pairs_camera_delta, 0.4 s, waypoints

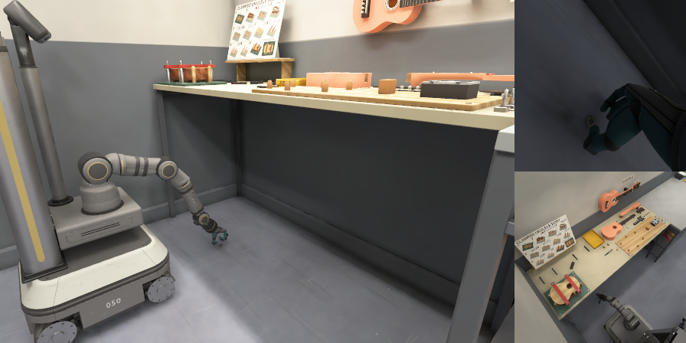R -193 372 1574, 1 95 32, 78 -21 59, 17, tips 13 18 90, 14 58 90, 5 37 61. Base. Camera 877, -1 -95 -32

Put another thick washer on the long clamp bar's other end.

position x=+0 y=+1 z=+1 rotation rx=+0.0 ry=+0.0 rz=+0.0 grip=+2 thumb thumb_x=+0 thumb_y=+0 thumb_z=+1 index index_x=-1 index_y=+4 index_z=+2 middle middle_x=+0 middle_y=+0 middle_z=+1 | base forward=+0 left=+0 turn_left=+0.0
